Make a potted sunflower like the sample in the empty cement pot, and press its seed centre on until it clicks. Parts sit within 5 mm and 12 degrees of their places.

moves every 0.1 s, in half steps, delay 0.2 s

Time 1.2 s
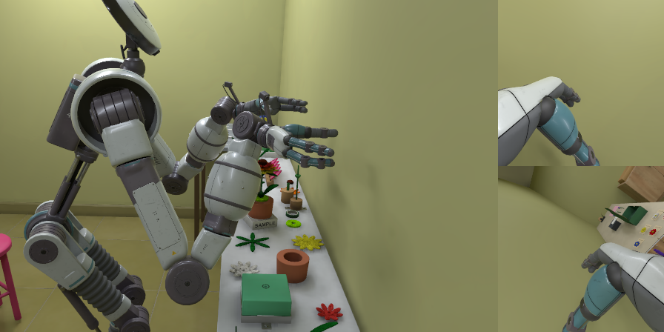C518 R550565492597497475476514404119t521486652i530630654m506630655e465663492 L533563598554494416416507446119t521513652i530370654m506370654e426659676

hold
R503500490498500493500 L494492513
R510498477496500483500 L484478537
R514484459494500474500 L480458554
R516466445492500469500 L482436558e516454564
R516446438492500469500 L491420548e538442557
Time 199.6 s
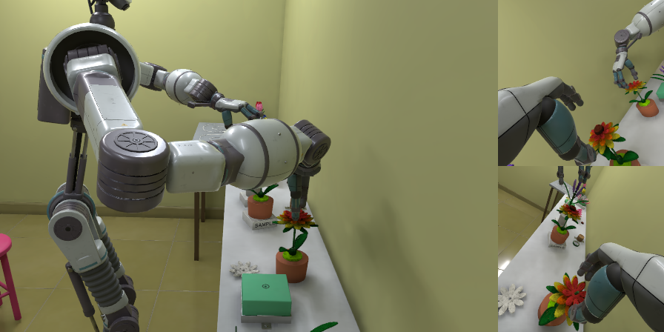C518 R538619520501600501521499598066t521515654i533601655m509601655e452561418 L502592616546584471429555545092t521498653i534386654m509386654e390559737

Lt501513499i491491499m499554455
Lt500511499i492490498m501541449
Lt500507499i495494498
hold
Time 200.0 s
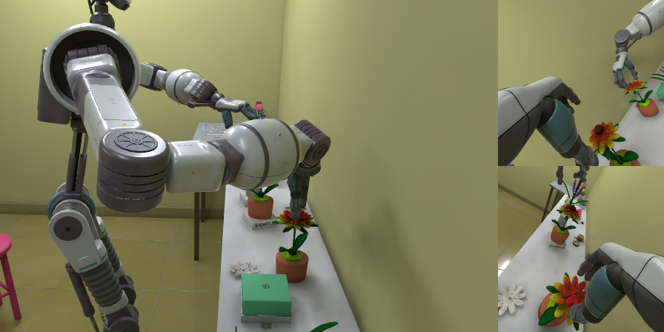C518 R538619520501600501521499598066t521515654i533601655m509601655e452561418 L502592616546584471429555545082t521509653i525376654m507437622e390559737

Lm500501492
Lm500500494
hold
hold
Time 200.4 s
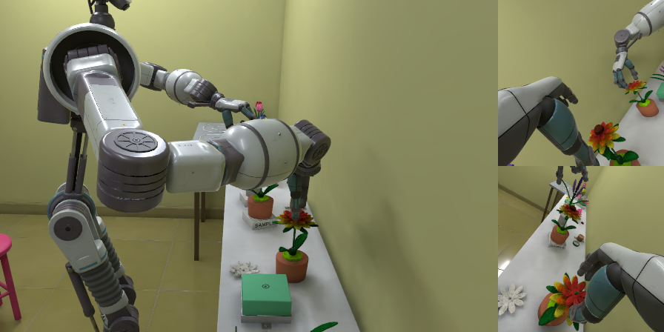C518 R538619520501600501521499598066t521515654i533601655m509601655e452561418 L502592616546584471429555545085t521514652i522371653m509446596e390559737

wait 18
R497472503503502500500 L518480516497490503500t500497501i499510502
R491448513505504497500 L540458534495478506500t500494501i499514502
R478450544511506493500 L553444548492470506500t500491501i500515501
R461476577518510492500 L559444554491466508500t500489500i500512500
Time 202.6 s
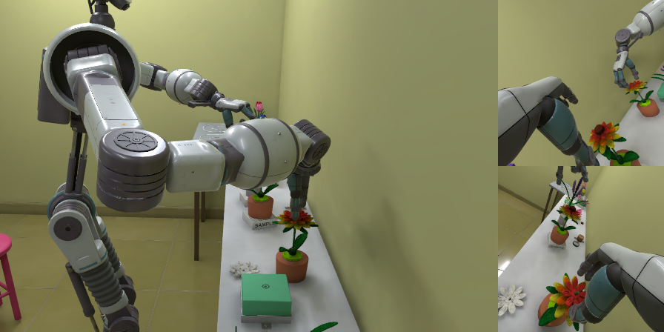C518 R538618520500600502521498598066t521515654i533601655m509601655e452560418 L503591617546584471428554543083t521513652i521373653m509446593e391559737

R452496593521512491500 L564446560491466508500t500489500i500511500e529480496
R448510595522512490500 L567448563492466509500t500489500i500510500e532478496
R445528592522512490500 L571458568492464509500t500489500i500511500e532484493
R446538588525514490500 L569466570492464506500t500489500i500511500e532490493
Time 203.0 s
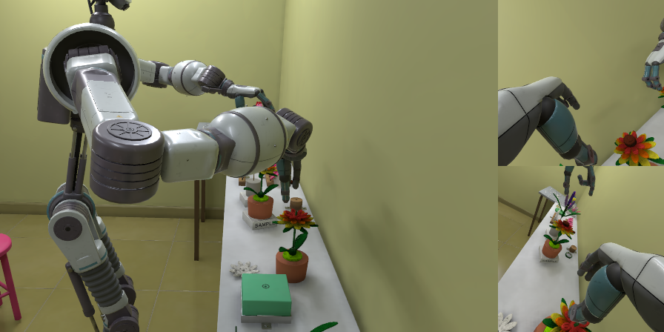C518 R531611534507599511527487595066t521515654i533601655m509601655e450556416 L515579628547585476417552522061t521500653i521391654m509446593e395556737

R445552582526516491500 L568478574492464506500t500489500i501511500e529494493
R445564574526516491500 L566492580492464506500t500489500i500505500e528500492
R446568567526514491500 L560504583492464506500t500489500i500504500
R446576559525514492500 L553522582493466508500t500501500i500501500
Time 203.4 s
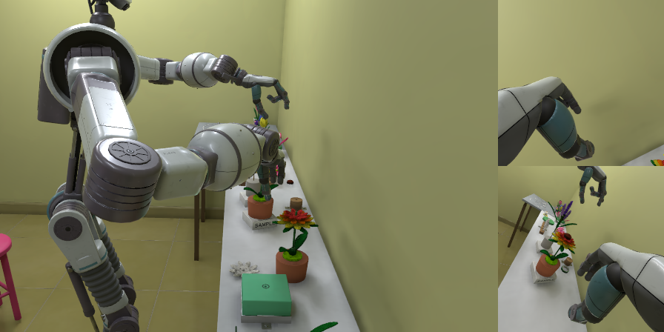C518 R522617551514596524535473590066t521515654i533601655m509601655e447567418 L528572641547587482412547499044t521489653i521403655m509446593e402553736

R449572556525516492500 L548534583493466508500t500501500i500504500m500500498
R453564552522514493500 L543546585492464506500t500499500i500502500m500499500
R461550543515510495500 L536560584492464506500t500495500i500501500e512522489
R474536533510508495500 L529568580493464508500t500494500m500500501e512522489
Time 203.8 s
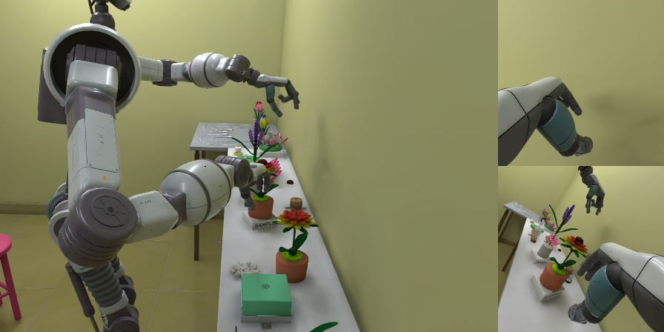C518 R510633567524588540543453577066t521515654i533601655m509601655e430596426 L542575661545589488413540471034t521482653i522408655m509446593e406555734

R487518518 L524574576493464508500t500499500i500501500e512526489
R495510506 L521584571491464508500t500499500i500503500m500500498e513532488
L518586565491464508500t500498500i500500501m499500500e515534486
L515588563492464509500t500497500i500502500m500500499e517534483
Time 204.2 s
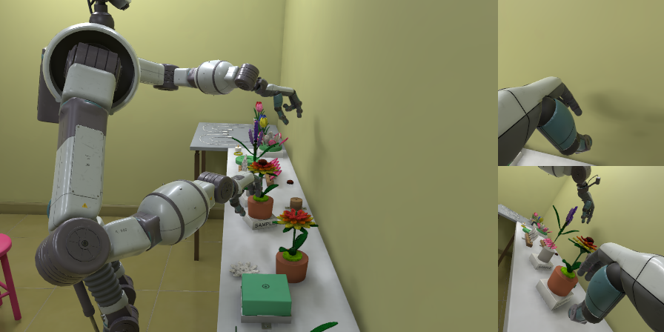C518 R504641574530584546546445570066t521515654i533601655m509601655e415612435 L548588678542590493422532447029t521477653i522409655m509446593e408559732

L510594559492466509500t500498500i500499500m500500501e520538480
L509594555492466509500e521538479
L507596551492464509500e524538475
L506598545492464509500e526538472
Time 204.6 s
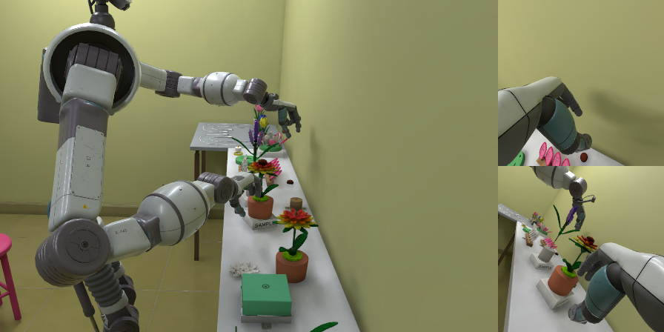C518 R504641574530584546545445570066t521515654i533601655m509601655e416612435 L552606692537593496436523427026t521475653i522411655m509446592e411566729

R500500500 L506600542492466509500e529538469
L506602539492466509500e531540466
L506602536491466511500e536542465
L504602532491466511500e538542459
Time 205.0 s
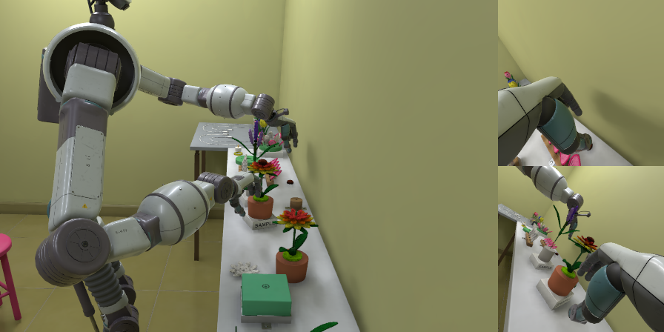C518 R504641574530584546545446571066t521515654i533601655m509601655e416612435 L553627702532595498455513411027t521475653i522410655m509446593e416574723

L505600528494468510500e539540457
L506588524495470509500e539532457
L501576517495476509500
L501552511496482505500
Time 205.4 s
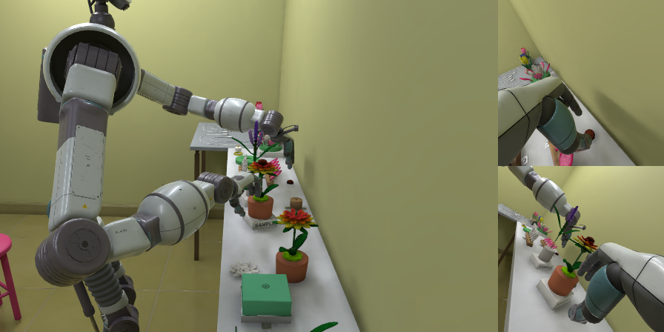C518 R504640575530584546545445570066t521515654i533601655m509601655e416612435 L555647709525597498478504403027t521475653i522410655m509446593e423583715

L502526507499490502500
hold
hold
hold
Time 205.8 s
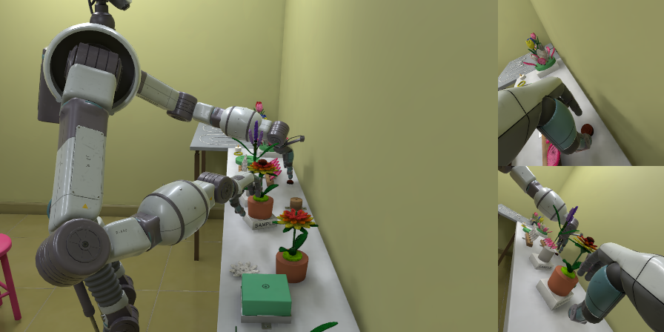C518 R504641574530584546545446571066t521515654i533601655m509601655e416612435 L555660712521598498491500400027t521475653i522410655m509446593e428587709

L500502500
L500506500
L501510498
L501512498
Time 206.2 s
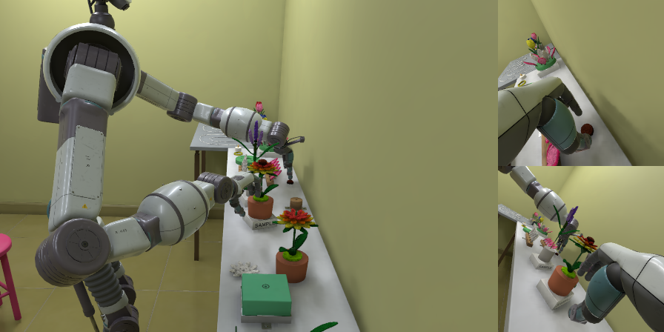C518 R504641574530584546545446570066t521515654i533601655m509601655e416612435 L555660712521598498491500400027t521475653i522410655m509446593e429587709

L501510498
L501510498
L501512498
L500512500500500503500
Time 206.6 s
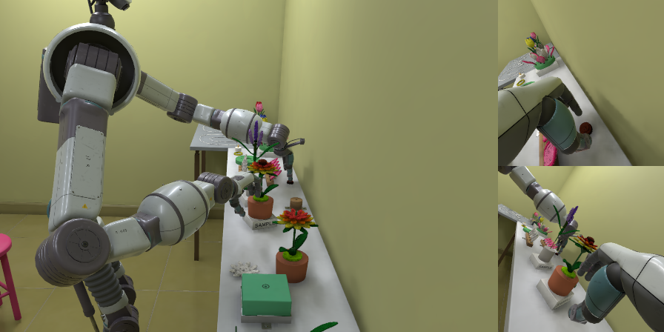C518 R504641574530584546545446570066t521515654i533601655m509601655e416612435 L555662712521598498491500400027t521475653i522410655m509446593e429588708

L499510502
L500508500500500500500
L500510500
L500510500
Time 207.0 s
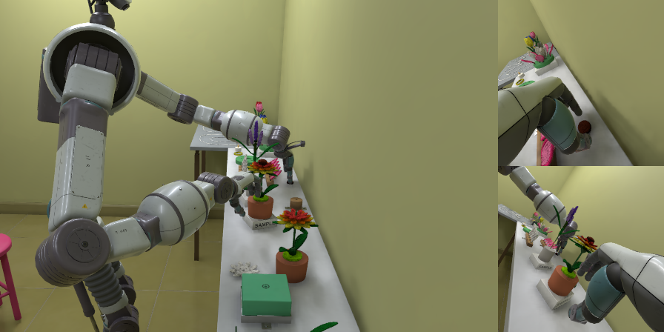C518 R504641574530584546545445570066t521515654i533601655m509601655e416612435 L555664712520598498491500400027t521475653i522410655m509446593e430589707

L500510500
L500510500
L500510500
L500508500
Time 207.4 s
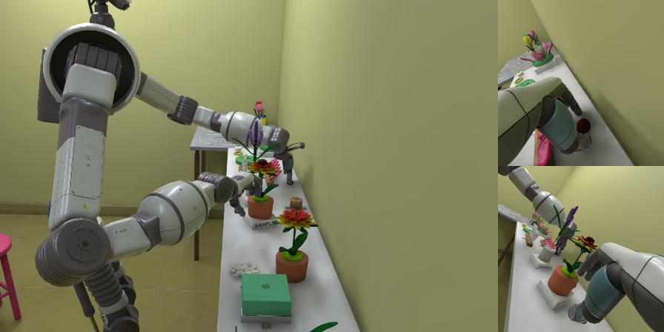C518 R504641574530584546545445570066t521515654i533601655m509601655e416612435 L555667712520598498491500400027t521475653i522410655m509446593e430590706

L500510500
L500500500
hold
hold
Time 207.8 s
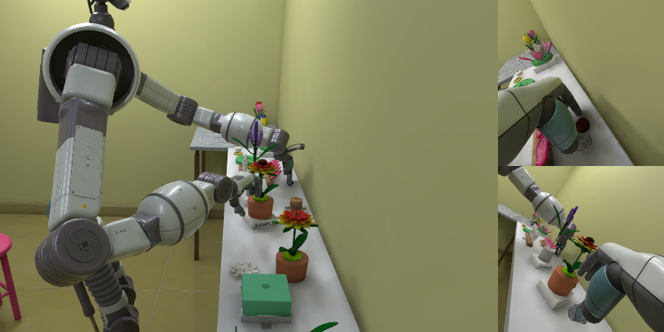C518 R504641574530584546545445570066t521515654i533601655m509601655e416612435 L555668712520598498491500400027t521475653i522410655m509446593e430591706

hold
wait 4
L500498500
Lt500498500i500503500
Lt500495500i500506500
